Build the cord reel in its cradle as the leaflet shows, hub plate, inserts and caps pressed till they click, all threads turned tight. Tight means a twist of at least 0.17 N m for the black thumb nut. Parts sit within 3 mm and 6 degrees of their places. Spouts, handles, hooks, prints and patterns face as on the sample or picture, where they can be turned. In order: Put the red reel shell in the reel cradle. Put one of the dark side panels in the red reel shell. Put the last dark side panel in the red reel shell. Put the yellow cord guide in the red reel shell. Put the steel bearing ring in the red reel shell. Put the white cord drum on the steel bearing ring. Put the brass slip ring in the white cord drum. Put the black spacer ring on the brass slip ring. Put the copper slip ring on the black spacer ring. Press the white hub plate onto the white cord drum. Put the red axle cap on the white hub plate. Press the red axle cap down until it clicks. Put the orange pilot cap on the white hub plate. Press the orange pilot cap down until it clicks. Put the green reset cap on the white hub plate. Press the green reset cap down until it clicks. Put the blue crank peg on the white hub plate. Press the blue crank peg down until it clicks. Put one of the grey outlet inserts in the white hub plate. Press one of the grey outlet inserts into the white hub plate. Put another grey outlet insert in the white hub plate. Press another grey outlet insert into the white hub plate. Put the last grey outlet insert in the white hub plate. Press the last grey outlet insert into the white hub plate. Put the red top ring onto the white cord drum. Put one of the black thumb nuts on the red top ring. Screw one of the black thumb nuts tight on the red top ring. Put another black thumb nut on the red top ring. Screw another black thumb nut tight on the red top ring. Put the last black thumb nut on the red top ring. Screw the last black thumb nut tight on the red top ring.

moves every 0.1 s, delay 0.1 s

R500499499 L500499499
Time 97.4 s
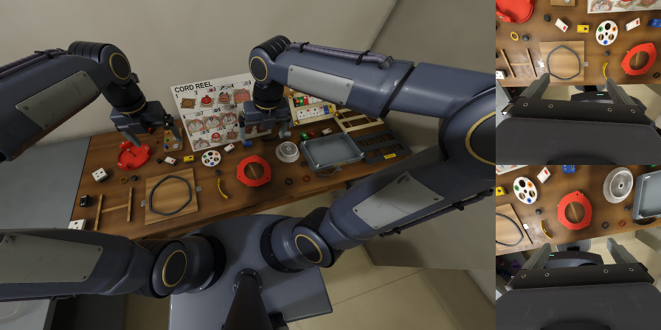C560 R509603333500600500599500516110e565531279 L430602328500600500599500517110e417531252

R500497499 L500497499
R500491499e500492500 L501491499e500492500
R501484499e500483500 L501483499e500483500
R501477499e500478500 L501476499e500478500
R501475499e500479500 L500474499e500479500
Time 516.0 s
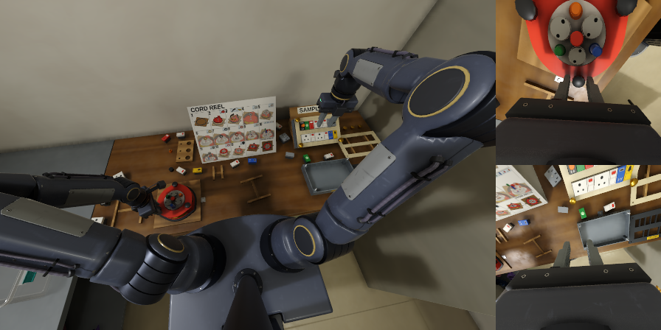C560 R572621364500600500600500499031e565534291 L401680297500600500560500420031e389551265

L500500499500448500500
L501500499500449500500
L501499499500447500500
L500499499500449500500
L500500499500449500500
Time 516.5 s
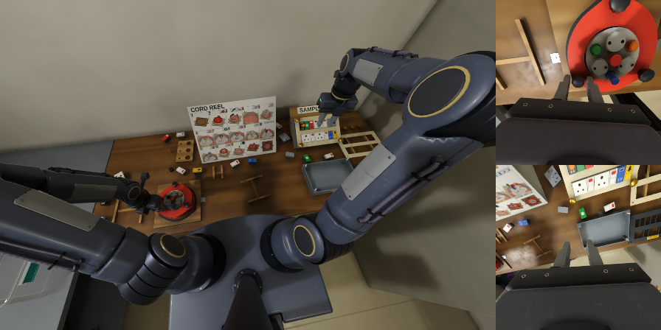C560 R572621364500600500600500499031e566534291 L401681297500600500600500505031e393549270

L500500499500449499500e506498507
L501499499501448500500
L500499499500447500500
L501500500500448500500
L500500499500448500500e508498508
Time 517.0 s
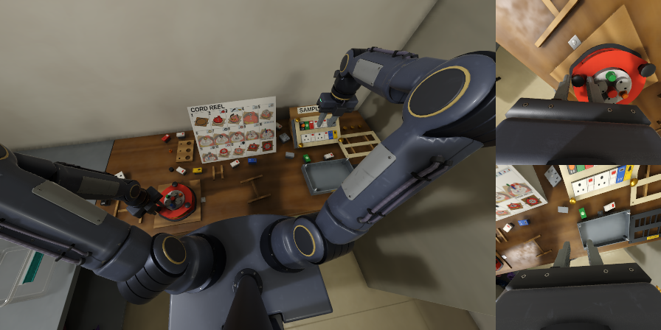C560 R572621364500600500600500499031e565534291 L401681297500600500551500586031e399547275

L501499499500449500500
L500499499500449500500
L500500499501448500500
L500500499501448500500
L501499499500448500500
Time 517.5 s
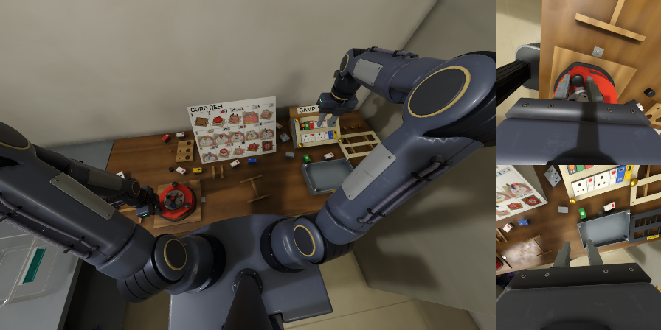C560 R572621364500600500600500499031e565534290 L400681297500600500457500590031e404545280

L500499499500449500500
L500500499500451500500
L500500499500471500500
L500499500500491500500
hold
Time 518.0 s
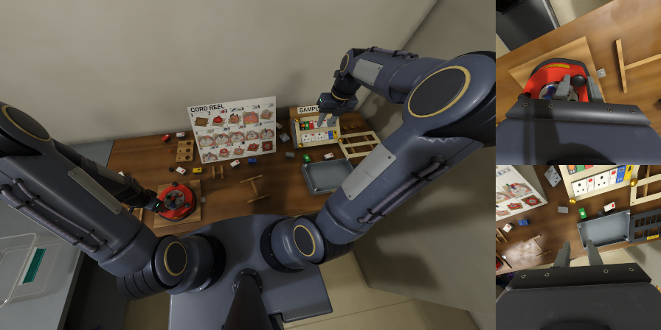C560 R572621364500600500600500499031e565534290 L401681297500600500404500528031e409545284

L500500499500500500480
hold
hold
hold
hold
hold
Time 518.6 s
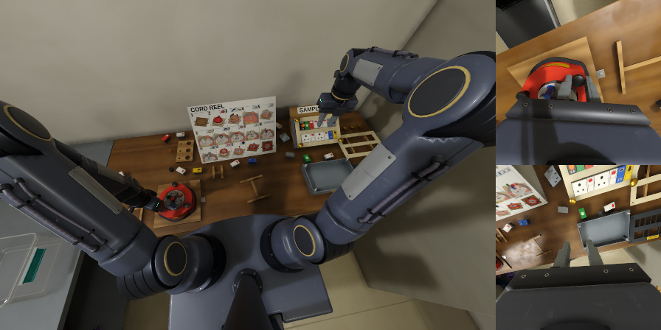C560 R572621364500600500600500499031e565534290 L400681297500600500403500526024e409545284

L500499499500504500500
L500499499501522500500
L500499499500541500500
L500499499500550500500e489501490
L500499499500552500500
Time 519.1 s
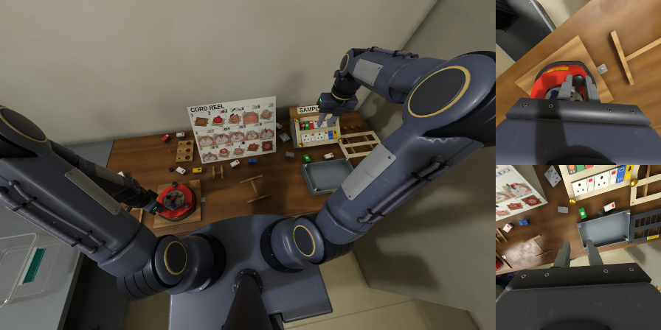C560 R572621364500600500600500499031e565534290 L401681297500600500417500555023e407545283

L500499499500553500500
L500499499500552500500
L500499500500551500500
L500499500500551500500
L500499500500552500500
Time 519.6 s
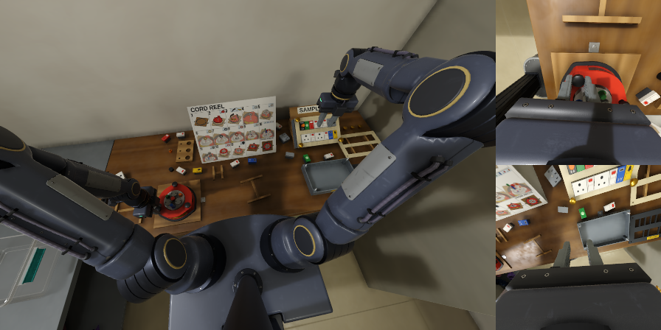C560 R572621364500600500600500499031e565534291 L401681297500600500500500600023e402546278

L500499499500552500500e486504487
L500499499500551500500
L500499500500552500500
L500499500500552500500
L500499500500552500500
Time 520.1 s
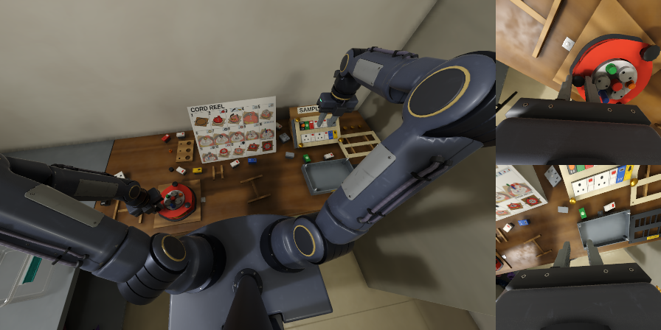C560 R572621364500600500600500499031e566534291 L401681297500600500583500556023e395548272

L500499500500551500500
L500499500501552500500
L501499500501551500500
L501499500501552500500
L501499500500551500500e491505492
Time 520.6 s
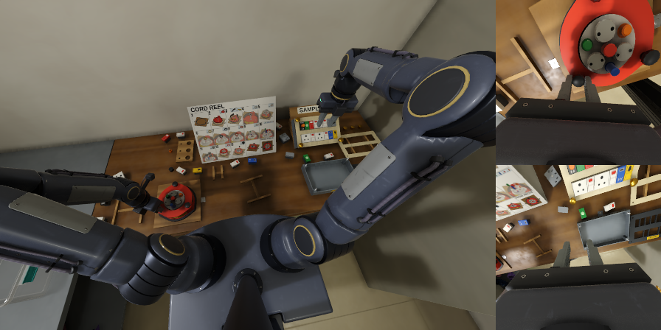C560 R572621364500600500600500499031e566534291 L400681297500600500592500461023e391550267

L501499500500552500500
L501499500501551500500
L501499500501552500500
L501499499501553500500
L501499499501552500500
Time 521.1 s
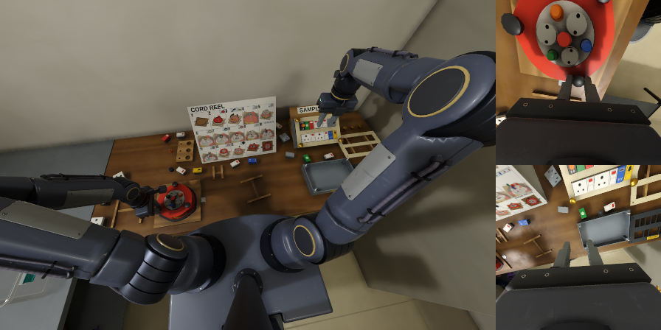C560 R572621364500600500600500499031e566534291 L400681297500600500520500402023e387552264

L501499499500552500500
L501499499500553500500e493506493
L501499499500553500500
L501499499501551500500
L501499499501532500500
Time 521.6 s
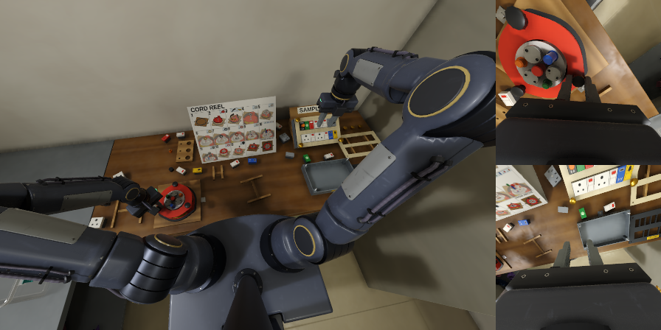C560 R572621364500600500600500499031e566534291 L401681297500600500431500428024e383555260

L501499499500512500500
hold
hold
hold
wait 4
L502499498500499501500
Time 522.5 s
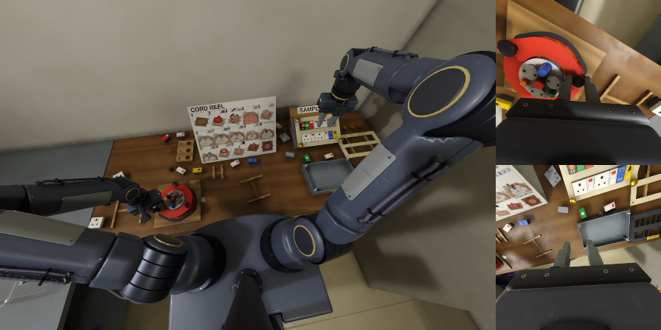C560 R572621364500600500600500499031e566534291 L401681297501600500414501450023e383555259

L502499497500497501500
L502500497500497500500
hold
hold
L500499499500499500510
L500499499500499500508
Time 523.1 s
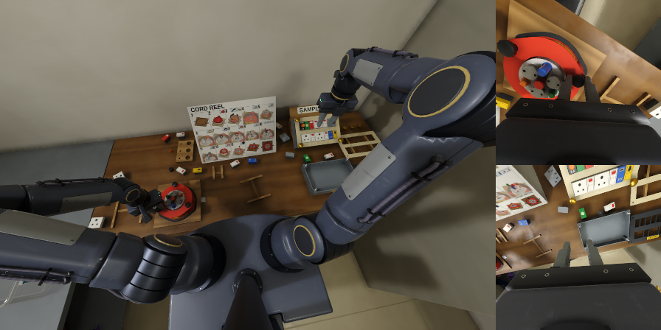C560 R572621364500600500600500499031e566534291 L401681296500600500415500447023e383555259

hold
hold
hold
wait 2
L501495499
L501488499
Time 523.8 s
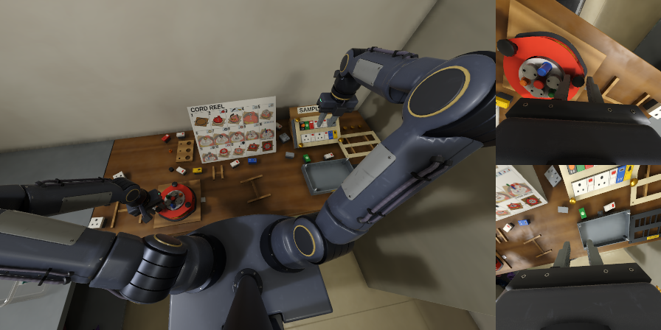C560 R572621364500600500600500499031e566534291 L401681296500600500416500446031e383555259

L500478499
L500470498
L502469495
L503472494
L503479494
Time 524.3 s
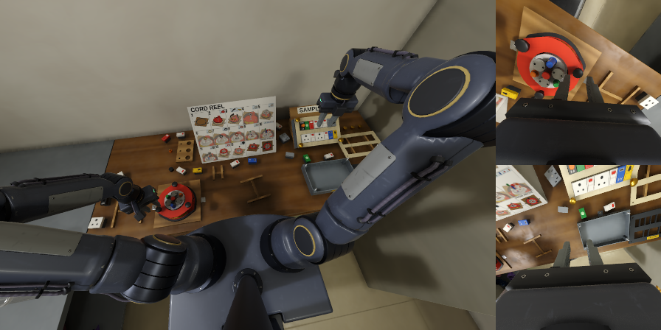C560 R572621364500600500600500499031e566534291 L401669295500600500416500446031e392546252

L503485494
L503484490
L503479486500500500529
L504476482
L503476480
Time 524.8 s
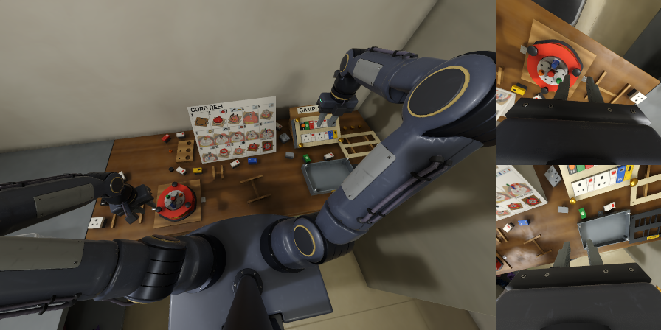C560 R572621364500600500600500499031e566534291 L403658291500600500416500446031e405536244

L503477480
L502483485e532491487
L501490490e510499484
L500492491e503501483
L500493491e503501484
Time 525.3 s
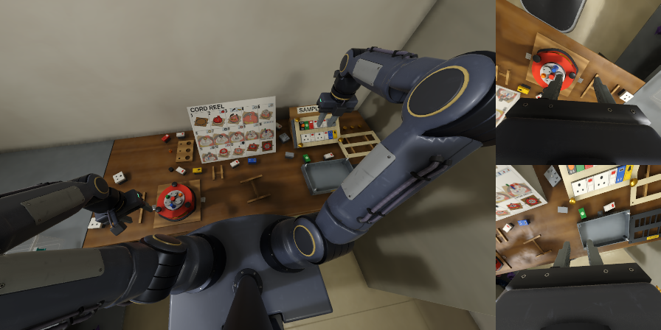C560 R572621364500600500600500499031e565534291 L404648283500600501416500446060e425529236

L500493492e503502484
L500493492e504502485
L500492491e504502485
L501492491e504502483
L501493491e504503484
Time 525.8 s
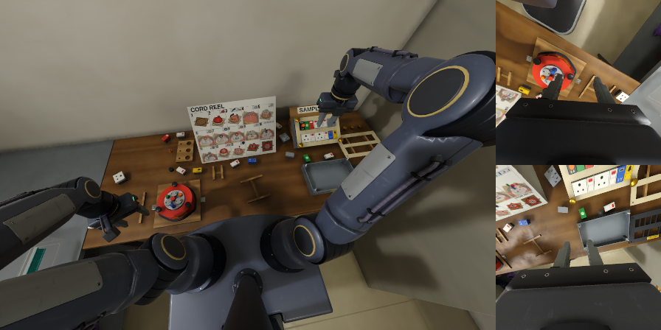C560 R572621364500600500600500499031e565534291 L404644279500600500416500446060e427530228

L500495494e503503490
hold
hold
hold
hold
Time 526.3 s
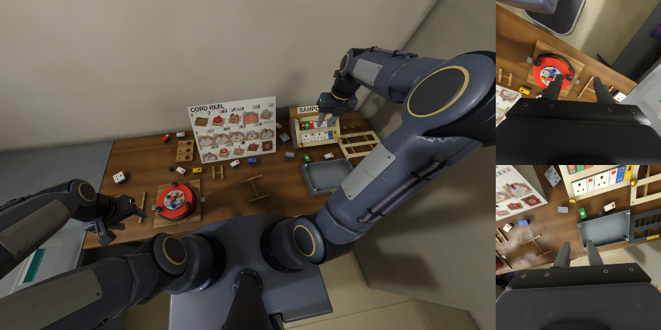C560 R572621364500600500600500499031e565534291 L404642277500600500416500446060e429531223

hold
L500500499
hold
hold
L499500499
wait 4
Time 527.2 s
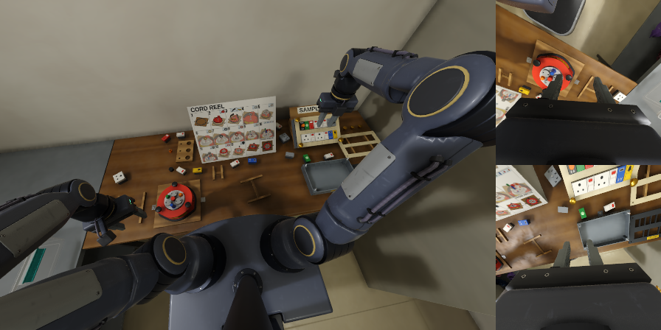C560 R572621364500600500600500499031e565534291 L404642277500600500416500446060e428531223

hold
hold
hold
hold
hold
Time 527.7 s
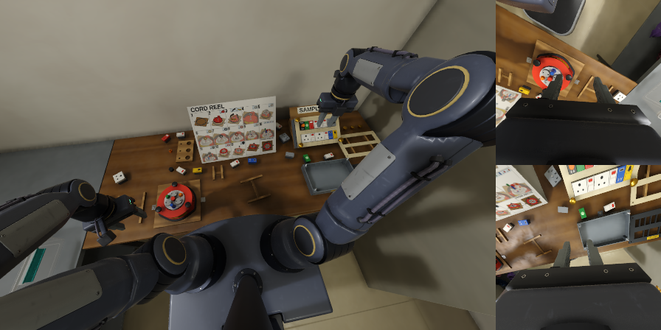C560 R572621364500600500600500499031e565534291 L404642277500600500416500446060e428531223

done
